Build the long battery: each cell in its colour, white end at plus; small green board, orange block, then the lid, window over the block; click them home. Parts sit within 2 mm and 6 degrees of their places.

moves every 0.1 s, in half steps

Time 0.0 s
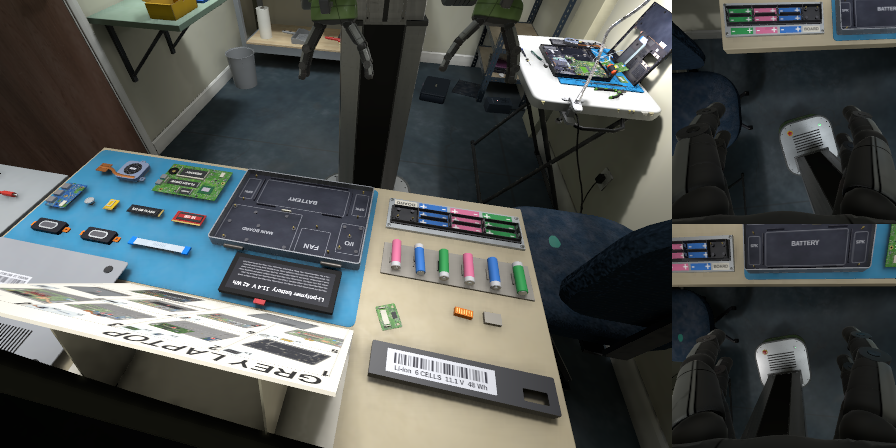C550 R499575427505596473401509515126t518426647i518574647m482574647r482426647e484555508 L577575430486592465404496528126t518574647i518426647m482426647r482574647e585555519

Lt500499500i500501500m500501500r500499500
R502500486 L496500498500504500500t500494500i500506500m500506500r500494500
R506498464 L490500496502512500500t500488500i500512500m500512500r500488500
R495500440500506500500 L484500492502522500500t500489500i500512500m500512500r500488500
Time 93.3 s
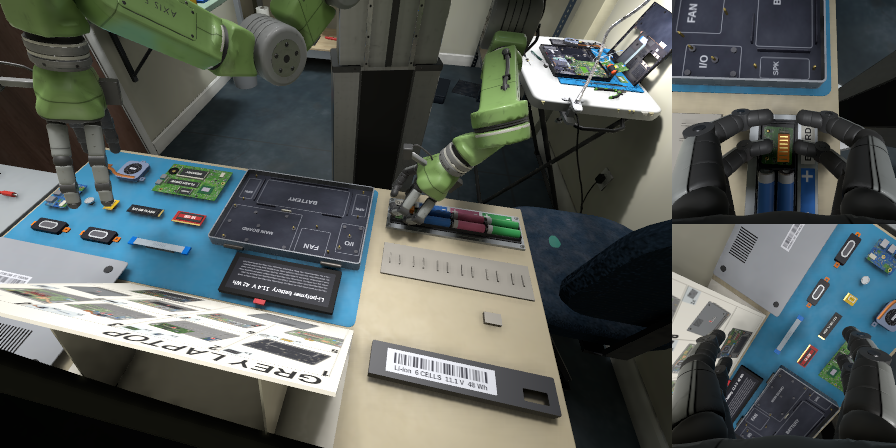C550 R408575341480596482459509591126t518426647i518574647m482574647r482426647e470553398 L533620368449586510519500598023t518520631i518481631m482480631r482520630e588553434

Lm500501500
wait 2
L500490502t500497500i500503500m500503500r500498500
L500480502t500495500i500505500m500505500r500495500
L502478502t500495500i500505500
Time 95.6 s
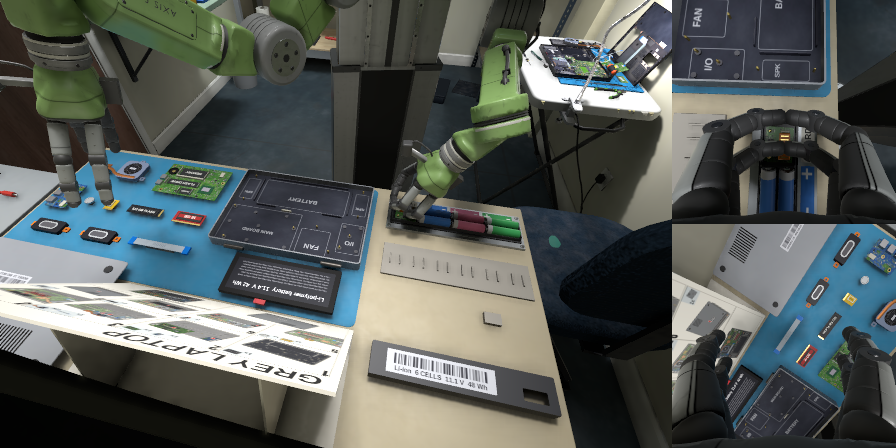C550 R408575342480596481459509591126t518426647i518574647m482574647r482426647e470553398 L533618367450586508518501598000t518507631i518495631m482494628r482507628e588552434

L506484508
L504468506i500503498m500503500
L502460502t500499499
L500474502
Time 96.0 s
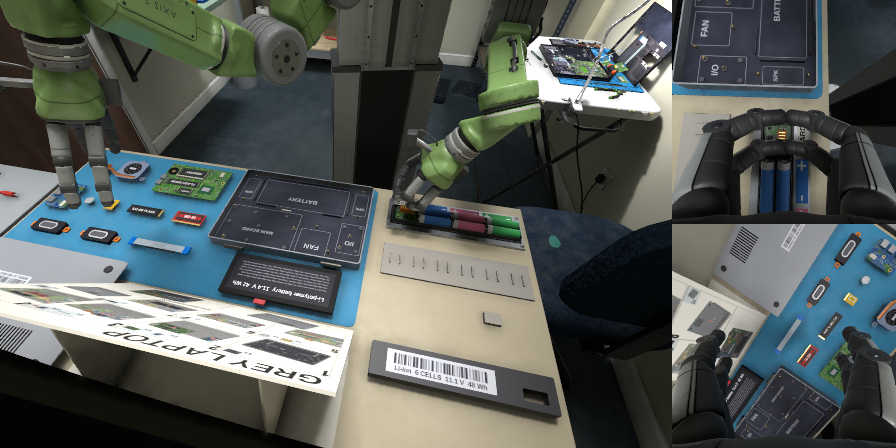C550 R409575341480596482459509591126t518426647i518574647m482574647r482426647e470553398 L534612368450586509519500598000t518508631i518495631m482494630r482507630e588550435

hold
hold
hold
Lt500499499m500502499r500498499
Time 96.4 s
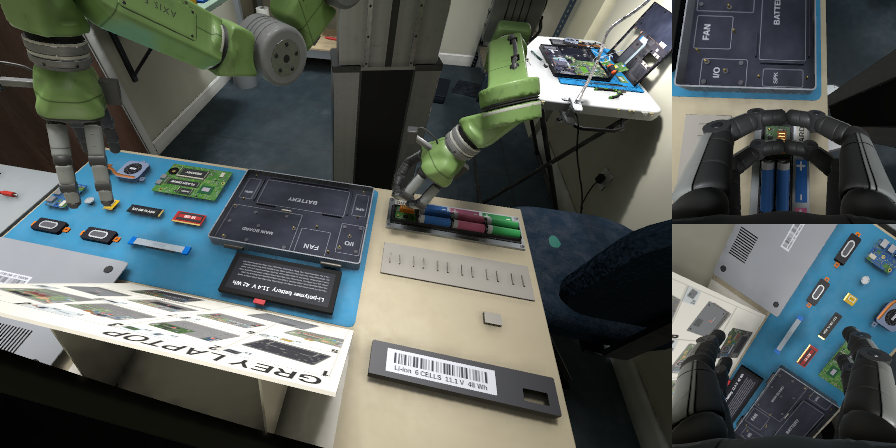C550 R408575341480596482459509591126t518426647i518574647m482574647r482426647e470553398 L533612368449586509519500598000t518508631i518495631m482494630r482507630e588550435

Lt500505505i500495506m500494506r500505506
Lt500524515i500472517m500472517r500527517
Lt500548518i500452519m500451518r500546518
Lt500554511i500440510m500440509r500557510
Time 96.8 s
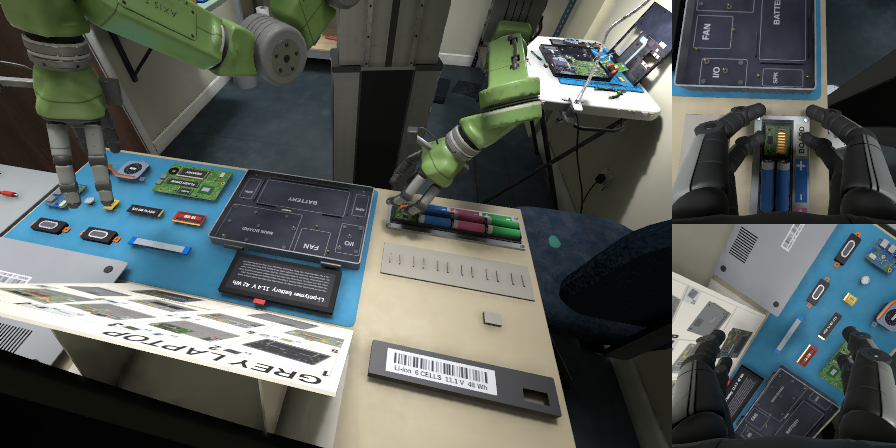C550 R408575341480596482459509591126t518426647i518574647m482574647r482426647e470553398 L533612368449586510519500598065t518542649i518462650m482460649r482539649e588550435

Lt500541501m500458500
Lt500521497i500476496m500478497
Lt500509498i500490497m500491498r500511497
hold
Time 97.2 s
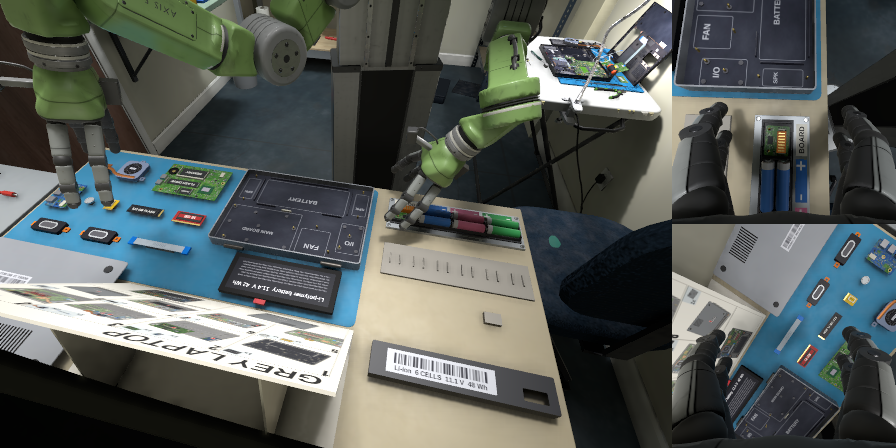C550 R408575341480596482459509591126t518426647i518574647m482574647r482426647e470553398 L533612368449586510519500598126t518574647i518427647m482427647r482572647e588550435

L502500498t500495500i500500499m500502500r500500499
L504496484500500498500t500487500i500508500m500509500r500492500
Re500498500 L508492466500500494500i500511500m500512500r500488500e488516468
L509494436500500490500t500490499i500510499m500510499r500489499e481520440
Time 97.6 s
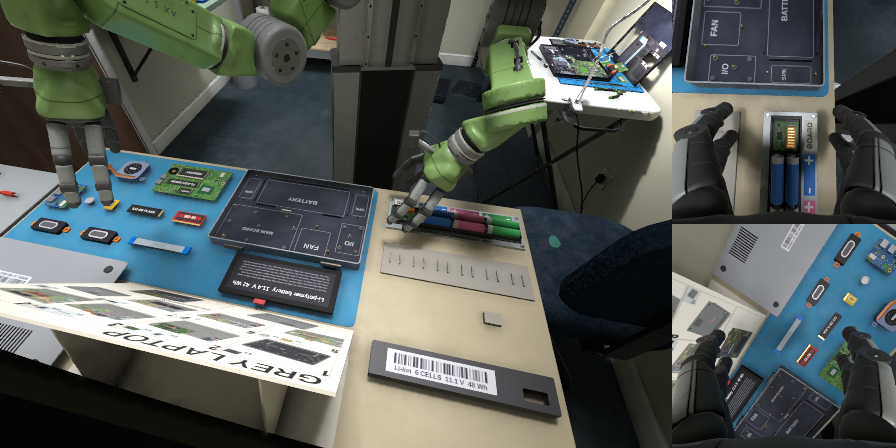C550 R408575341480596482459509591126t518426647i518574647m482574647r482426647e470553398 L534611363452587510519499598110t518562647i518436647m482437647r482563647e587551432

Re500498500 L513498412500500486500t500494499i500510499m500510499r500490499e475516416
L517500400500502484500i500510499m500510499r500489499
L517502398498502482500t500496500i500512500m500511500r500488500
L517502398498500482500t500495500i500512500m500512500r500487500
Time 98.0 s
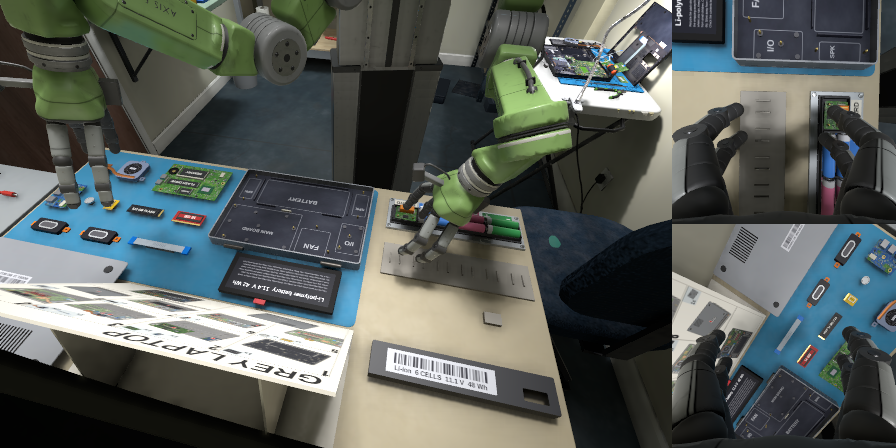C550 R408575341480596482459509591126t518426647i518574647m482574647r482426647e471553398 L538612341463592510520497598091t518555647i518449646m482449647r482550646e581553412

L517502400498500482500t500493500i500513500m500513500r500488500
L517502400498500482500t500492500i500505500m500505500r500495500
L517502400496500482500t500492500i500505500m500505500r500495500
L517502398496500484500t500491500i500503500m500503500
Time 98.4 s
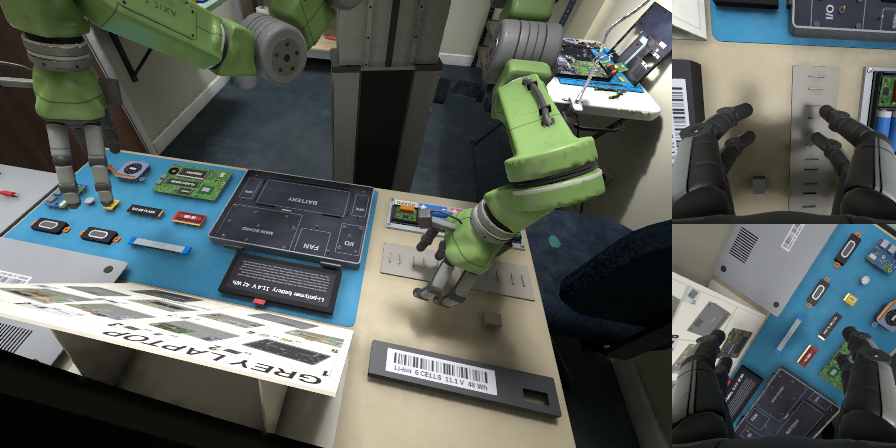C550 R408575341480596482459509591126t518426647i518574647m482574647r482426647e471553398 L541613319475596510520495598072t518546647i518458646m482458647r482541646e576551390

L515502398498500484500t500502500i500504500m500504500r500496500
L515502398498500482500t500496500i500512499m500512499r500489499
L517504400496502482500t500496500i500501500m500501500r500500501
L517504404496502484500t500492499i500507499m500507499r500494499
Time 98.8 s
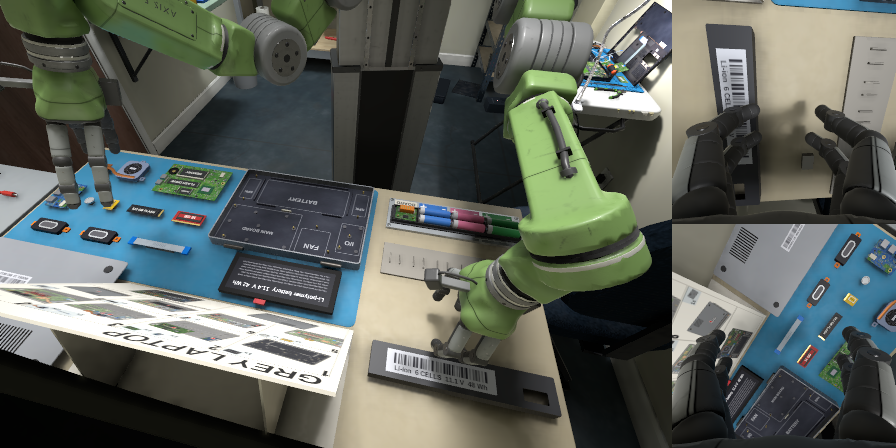C550 R408575341480596482459509591126t518426647i518574647m482574647r482426647e471553398 L545614297487599510520493598061t518541647i518464646m482464646r482536647e571544368

L515502412496500486500t500498500i500495501m500495501r500505501
L511500430496500488500r500504500
L507502454496500492500
L504502480i500498500m500498500
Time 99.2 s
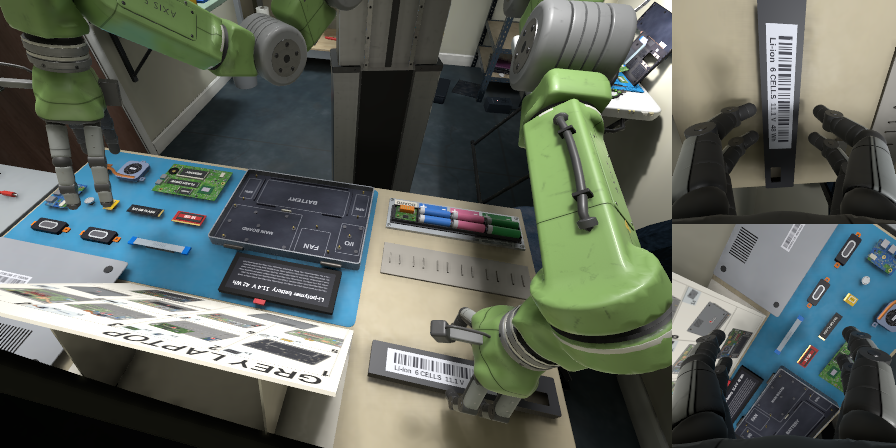C550 R408575341480596482459509591126t518426647i518574647m482574647r482426647e471553398 L547614283494599509520492598063t518540647i518461647m482461647r482539647e568534351

L504500496
hold
hold
hold
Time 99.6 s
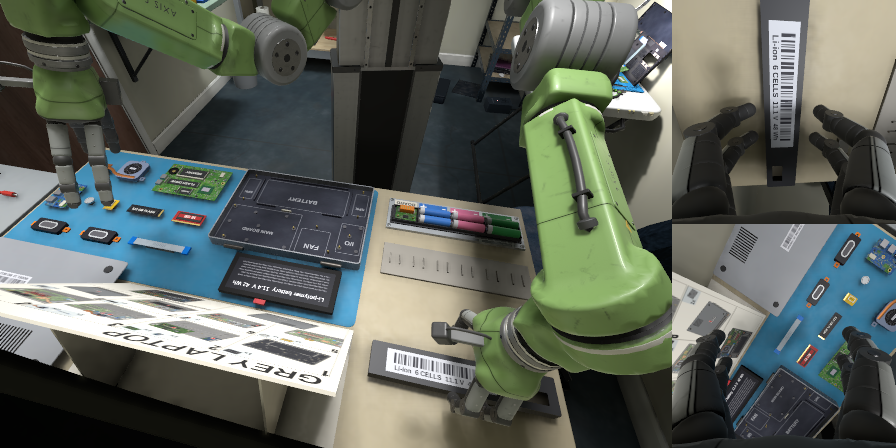C550 R408575341480596482459509591126t518426647i518574647m482574647r482426647e471553398 L547614283494599508520493598064t518540647i518460647m482461647r482539647e568534351

hold
L500516504500500498500e496488492
L500532504
L502534504
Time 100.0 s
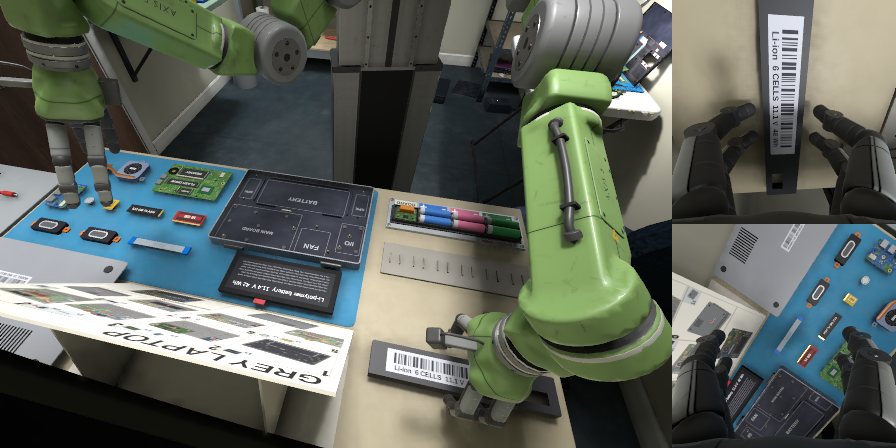C550 R408575341480596482459509591126t518426647i518574647m482574647r482426647e471552398 L547619283495599509520492598064t518540647i518460647m482461647r482540647e567533350

L502526504498500500500
L502514504
hold
hold
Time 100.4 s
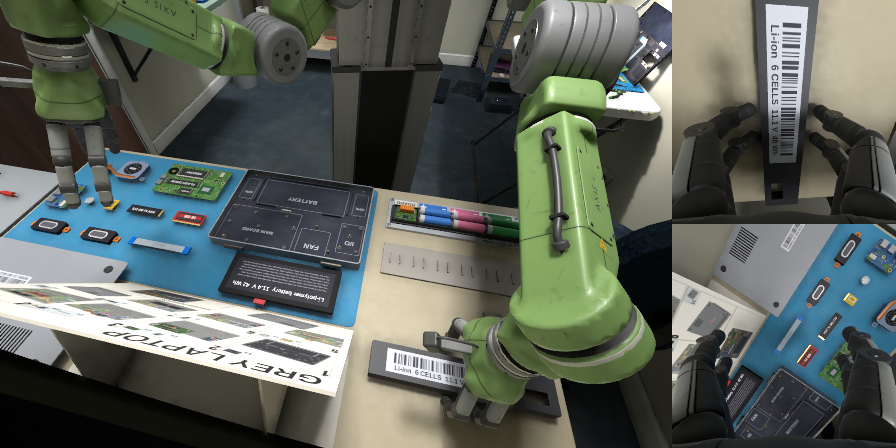C550 R408575341480596482459509591126t518426647i518574647m482574647r482426647e471553398 L547622283495600508519493598064t518540647i518460647m482461647r482540647e567534349

hold
hold
Lt500494500i500506500m500506500r500494500
Lt500489500i500511500m500511500r500489500
Lt500497500i500504500m500504500r500496500
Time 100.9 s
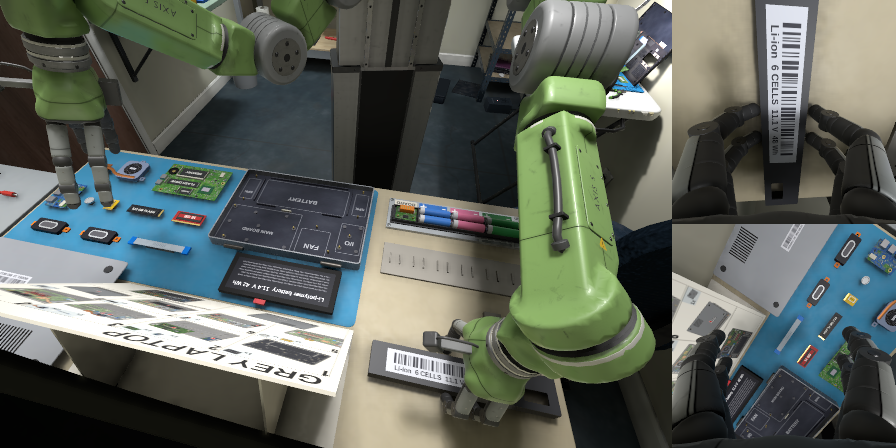C550 R408575341480596482459509591126t518426647i518574647m482574647r482426647e471553398 L547622283495600508519493598050t518533647i518467647m482467647r482533647e567534349

Lt500492499i500512498m500512498r500488498
Lt500499500i500504500m500501500r500497500
Lt500496499i500506499m500506499r500494499
Lt500491498i500513497m500514497r500486497
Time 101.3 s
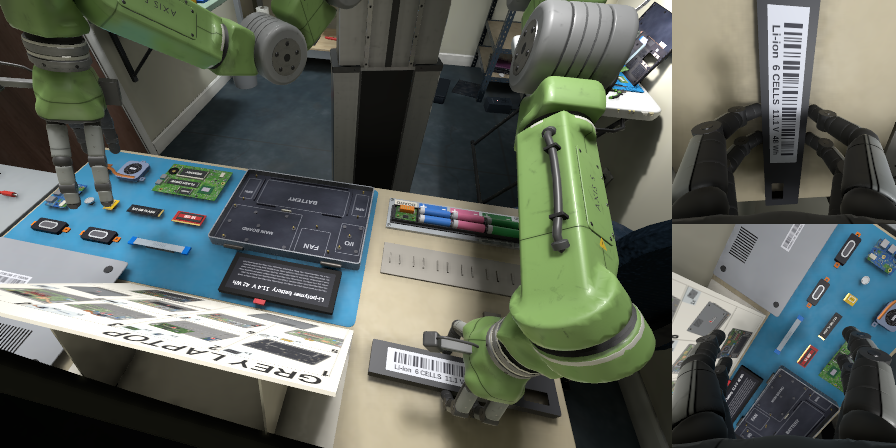C550 R408575341480596482459509591126t518426647i518574647m482574647r482426647e471553398 L547622283495600508519493598047t518532646i518469647m482468647r482532646e567534349

Lt500485496i500522494m500523494r500478494
Lt500485496i500522493m500523493
Lr500478494
Li500521494
Lm500521494
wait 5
L502474504
L502452506500504500500
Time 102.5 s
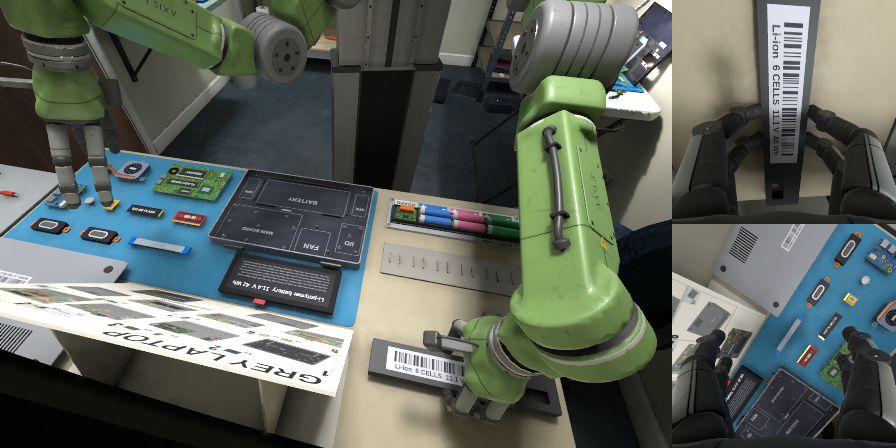C550 R408575341480596482459509591126t518426647i518574647m482574647r482426647e471553398 L547620283495600508520493598045t518531646i518470646m482470646r482531646e567534350

L504450522500522500500
L510464542500544500500
L513480552500556500500
L511492556502562500500
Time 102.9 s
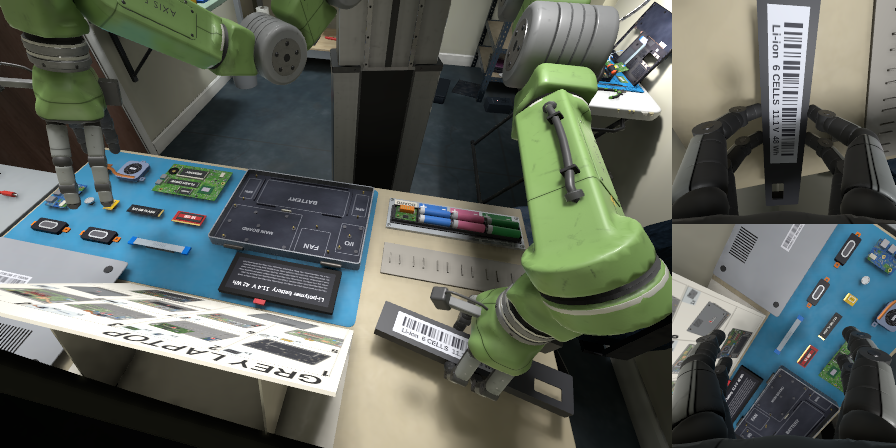C550 R408575341480596482459509591126t518426647i518574647m482574647r482426647e471552398 L549612290497600508545494589045t518531646i518470646m482470646r482531646e569537359

L511498558502564500500
L511500556502564500500
L513500556502564500500
L513500556502564500500
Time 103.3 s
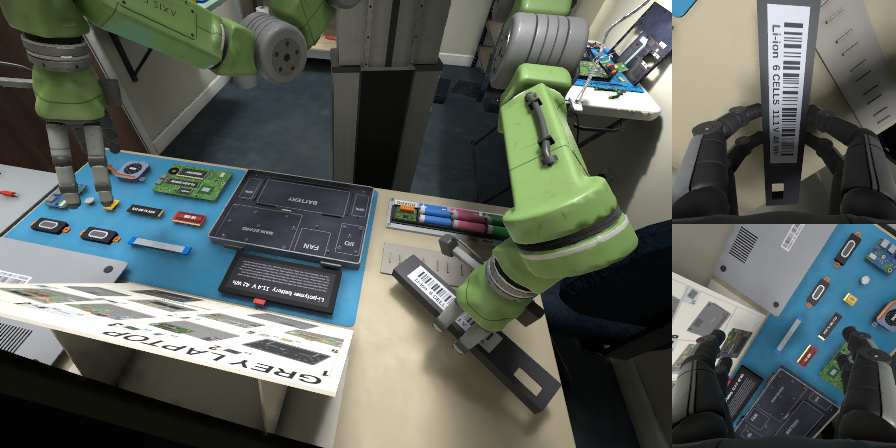C550 R408575341480596482459509591126t518426647i518574647m482574647r482426647e471552398 L551612302502600509581493558045t518531646i518470646m482470646r482531646e570543370

L513500558500564500500
L513500558500562500500e509530554
L513500556502562500500e509528552
L513500556502564498500e511524552
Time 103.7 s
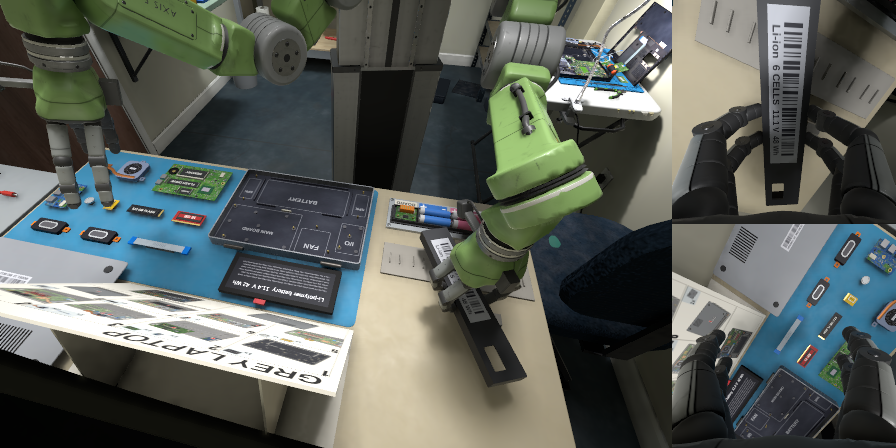C550 R408575341480596482459509591126t518426647i518574647m482574647r482426647e471553398 L553612313505600507599494514045t518531646i518470646m482470646r482531646e572550383

L513500556502564498500e511522554
L513500556502562500500
L513500558502562500500
L513500558500564500500
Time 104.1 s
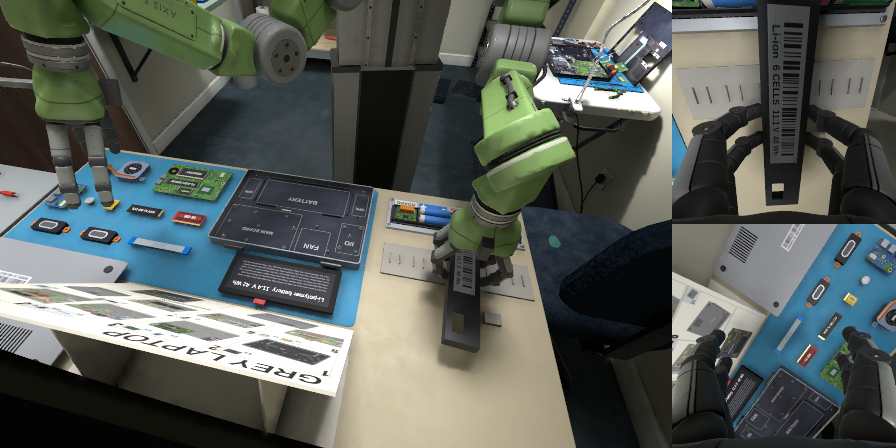C550 R408575341480596482459509591126t518426647i518574647m482574647r482426647e471553398 L556612325509600504594493467045t518531646i518470646m482470646r482531646e575554396

L511500556500564500500
L511500556502562500500
L513500556502562500500
L513500556500564500500
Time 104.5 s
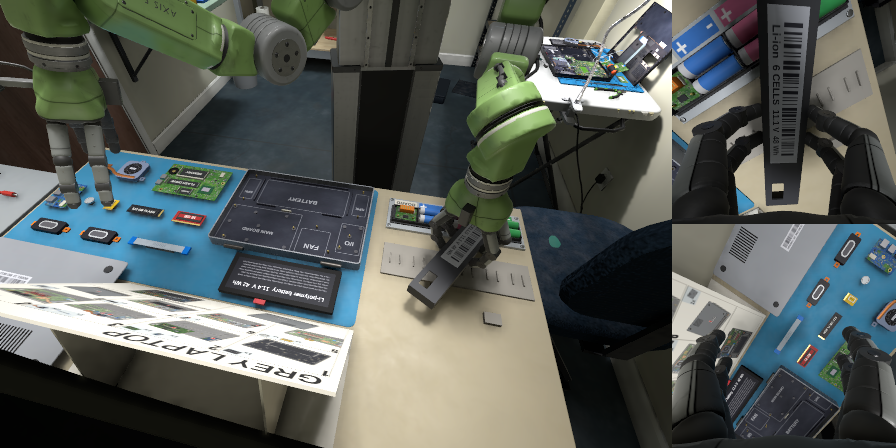C550 R408575341480596482459509591126t518426647i518574647m482574647r482426647e471553398 L558612337509600500569493428045t518531646i518470646m482470646r482531646e580558409

L513500556500564500500
L513502558500562498500
L513500558502562498500
L513500556502564500500
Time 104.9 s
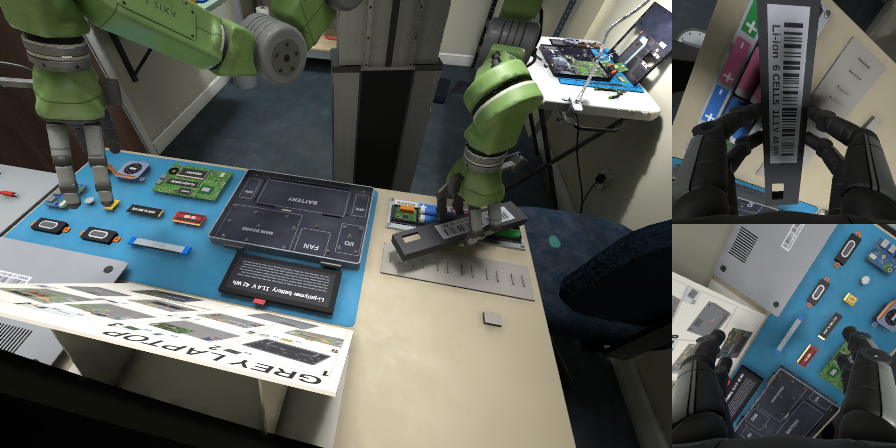C550 R408575341480596482459509591126t518426647i518574647m482574647r482426647e470553398 L561612349509599495528493404045t518531646i518470646m482470646r482531646e585559423

L513500554500562500500
L513502550500556500500
L510500540502544500500
L506500528502530500500
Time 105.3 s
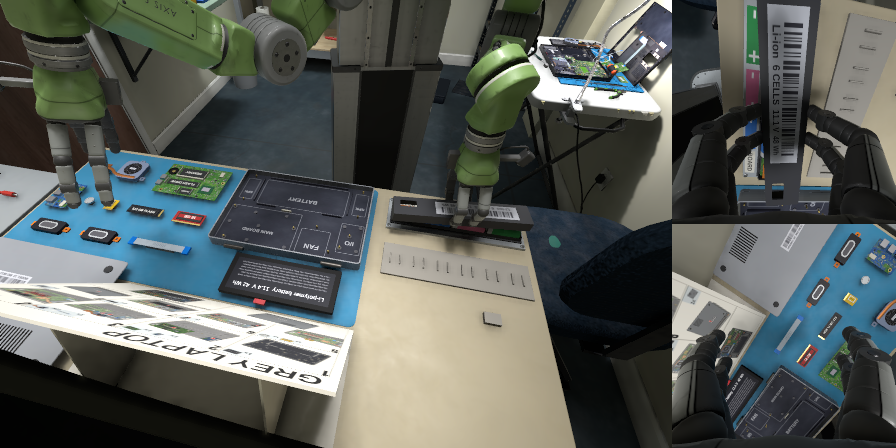C550 R409575341480596482459509591126t518426647i518574647m482574647r482426647e470553398 L563612359506600492487493401045t518531646i518470646m482470646r482531646e590559434

L502500514500514500500
L502500504500504500500
hold
hold
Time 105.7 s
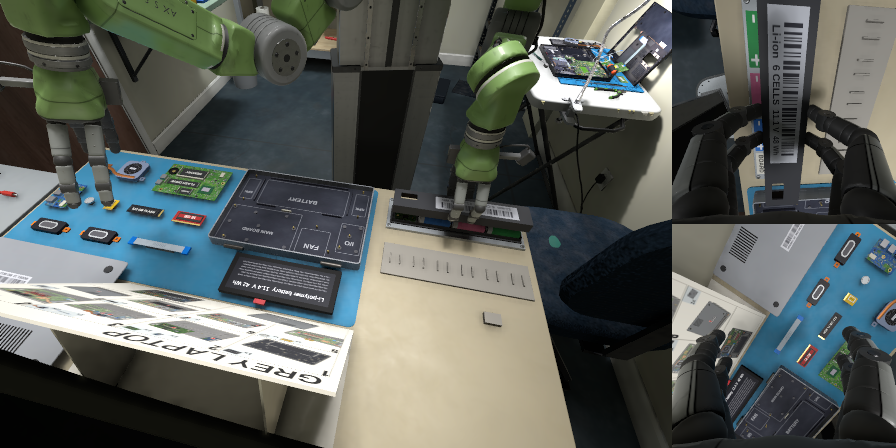C550 R408575341480596482459509591126t518426647i518574647m482574647r482426647e471553398 L563612361506600492481493402045t518531646i518470646m482470646r482531646e591559436

hold
hold
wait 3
L500502500
hold
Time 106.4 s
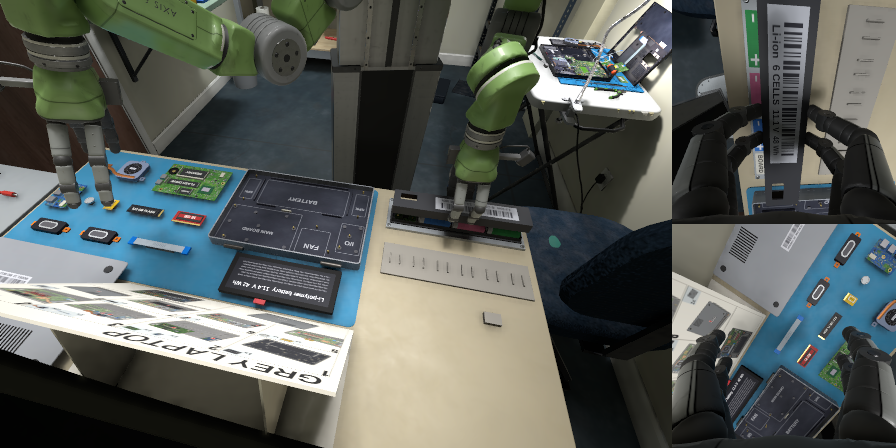C550 R408575341480596482459509591126t518426647i518574647m482574647r482426647e471553398 L563613360506600492481493402045t518531646i518470646m482470646r482531646e591559435

hold
hold
Re502490502 L502506500e500488500
L500516500e500492500
L500520500
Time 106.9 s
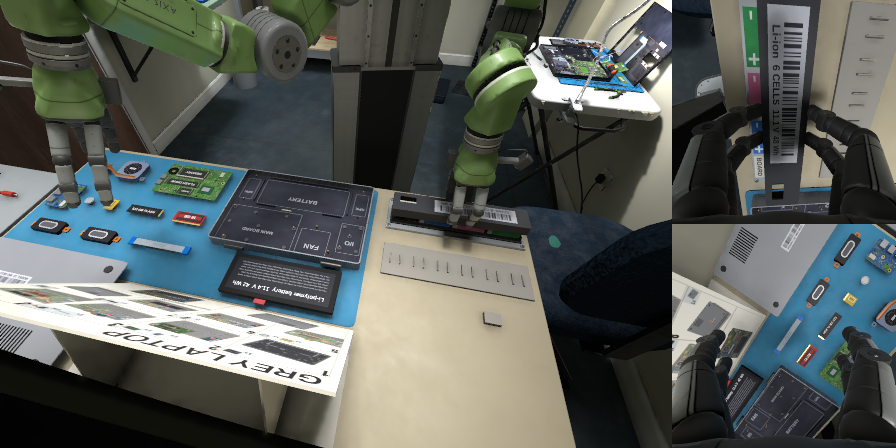C550 R408575341480596482459509591126t518426647i518574647m482574647r482426647e471552398 L563615360506600492481493402045t518531646i518470646m482470646r482531646e591558435

L500520500
L502518500
L500518500500502502500
L500510500
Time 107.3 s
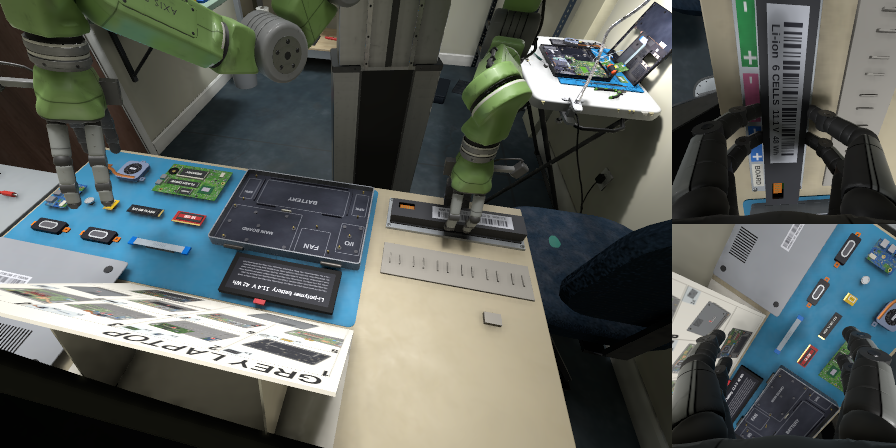C550 R409575341480596482459509591126t518426647i518574647m482574647r482426647e471552398 L563619360505600492480494402045t518531646i518470646m482470646r482531646e591559435

L500502500500500500500
hold
hold
Lt500506500i500496500m500496500r500503500
Lt500511500i500493500m500493500r500507500
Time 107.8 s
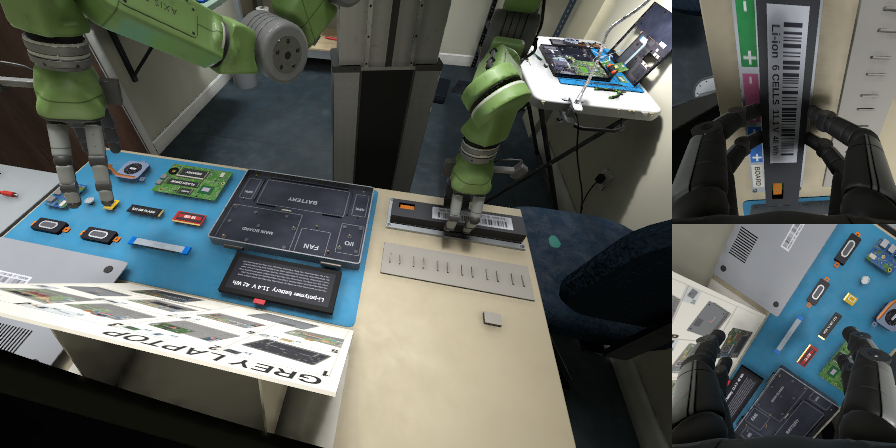C550 R409575341480596482459509591126t518426647i518574647m482574647r482426647e471552398 L563619360505600492481494402049t518533646i518468646m482468646r482532646e590560435

Lt500512500i500492501m500492501r500508501
Lt500506500i500492500m500492500r500508500
L502500502t500499500i500497500m500497500r500503500
Lt500496501
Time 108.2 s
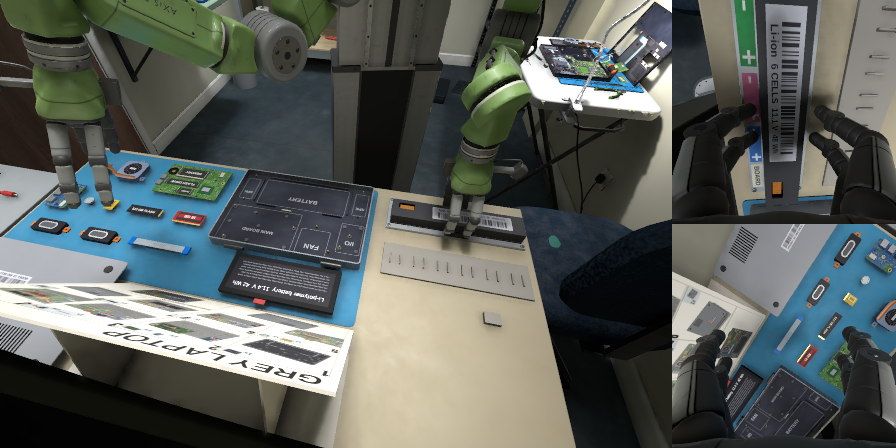C550 R408575341480596482459509591126t518426647i518574647m482574647r482426647e471552398 L563619360505600492480494402064t518540646i518461647m482461647r482539647e590560435

Li500501500m500501500r500498500
Lt500498500i500501500m500501500
hold
Lm500501500
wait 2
L500490500504500504500t500495500i500506500m500505500r500494500
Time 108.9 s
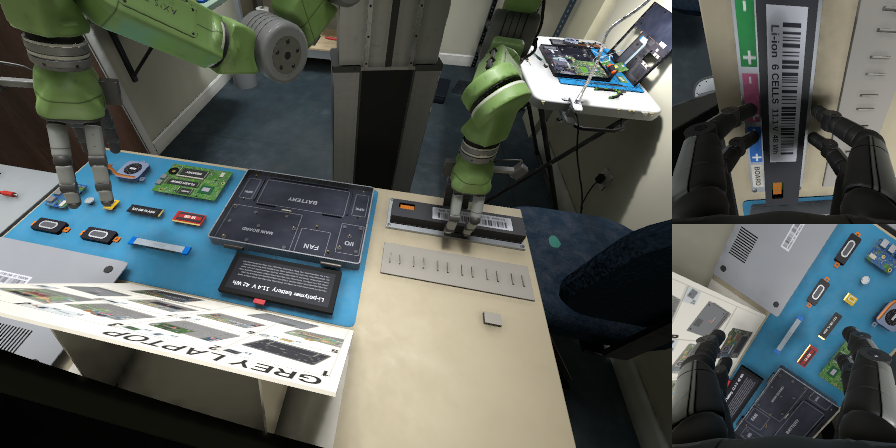C550 R408575341480596482459509591126t518426647i518574647m482574647r482426647e471552398 L563619360505600493480494402060t518538646i518462647m482462647r482538647e590560435

L502478500510500508500t500489500i500511500m500511500r500489500
L502476498510500508500t500488500i500512500m500512500r500488500
L502480498510500506500t500488500i500512500m500512500r500488500
L500488500t500498499i500503499m500504499r500496499
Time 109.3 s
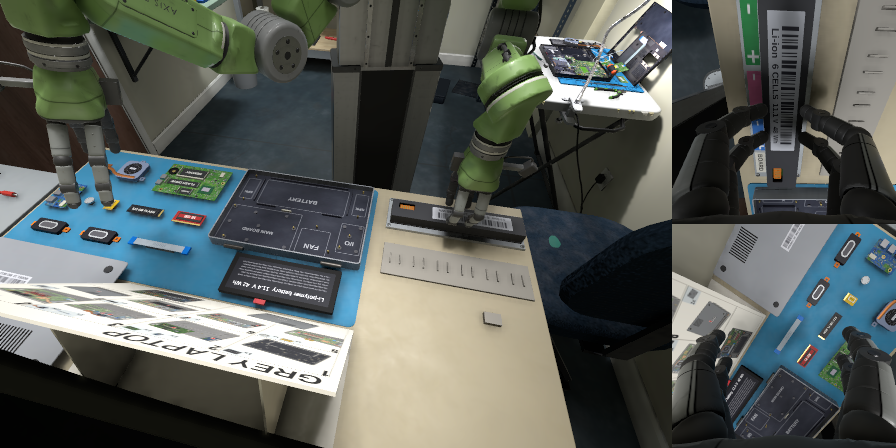C550 R408575341480596482459509591126t518426647i518574647m482574647r482426647e471552398 L563614359500600500481500402033t518524646i518475647m482475647r482524647e588558433

Lt500491497i500514496m500514496r500486496
L502508502t500496500i500504500m500504500r500496500
L502516502t500498501m500503501r500497501
L502520502t500503501m500499501r500502501
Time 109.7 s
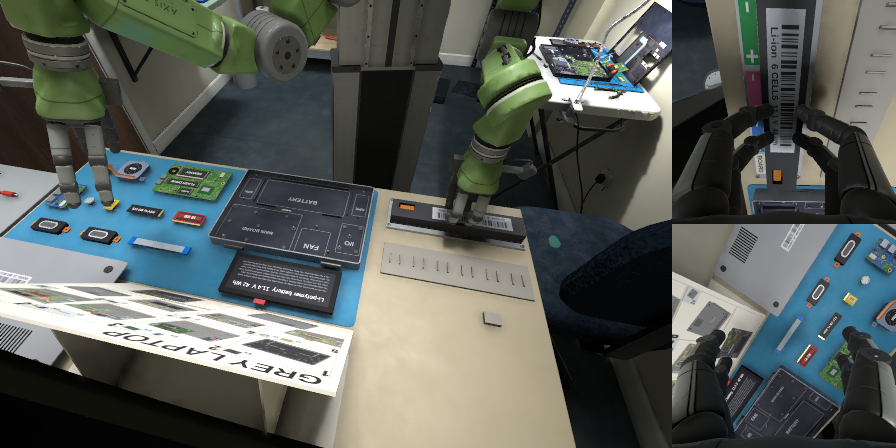C550 R409575341480596482459509591126t518426647i518574647m482574647r482426647e471552398 L563616359500600500481500402023t518520646i518481646m482481646r482518646e588559432

L500518502t500492498i500513496m500513496r500487496
L502520502t500484494i500524490m500524490r500477490
Lt500480491i500530486m500530486r500471486
Lt500504503i500490504m500490504r500511504
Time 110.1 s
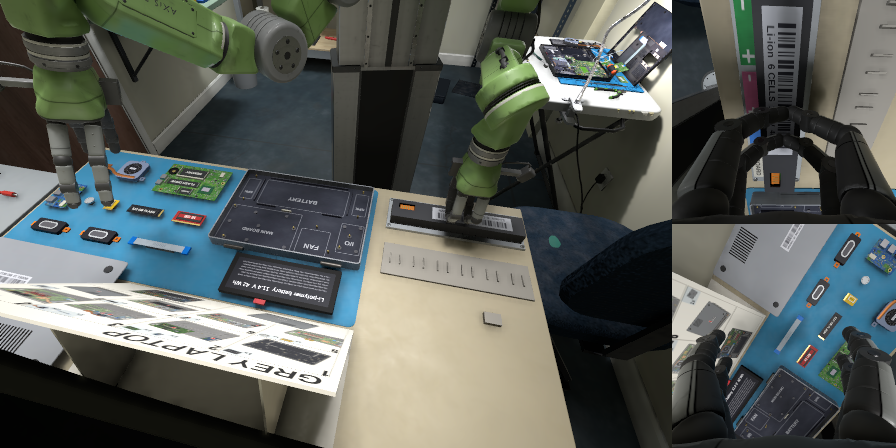C550 R408575341480596482459509591126t518426647i518574647m482574647r482426647e471552398 L563617359500600499481499402000t518509641i518498639m482494641r482505641e588559432

Lt500512506
L502506508t500514506i500483506m500485505r500515505
L502488506t500522505i500481504m500480504r500520504
L500466498t500529504i500475503m500473503r500526503
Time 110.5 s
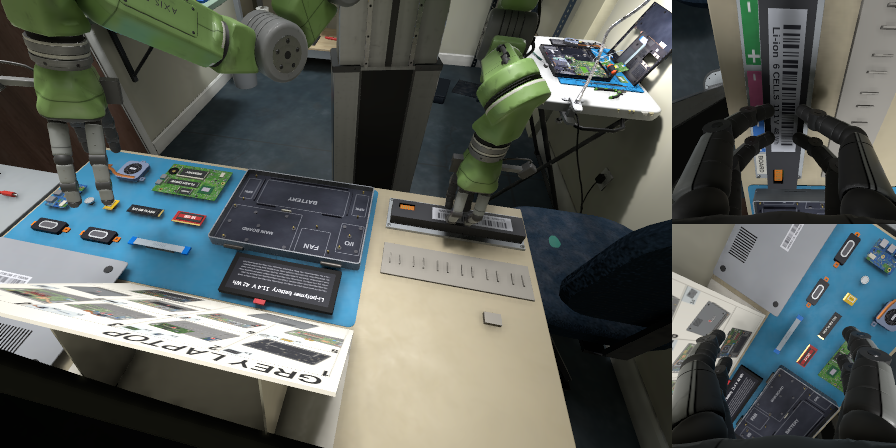C550 R409575342480596481459509591126t518426647i518574647m482574647r482426647e471552398 L563615360500600500481500402032t518526647i518478646m482478646r482522646e588559432

L496438474t500525500i500477501m500476501r500523501
L494428458t500515499i500482500m500482500r500518500
L493442456t500509499i500486500m500487500r500514500
L494462464
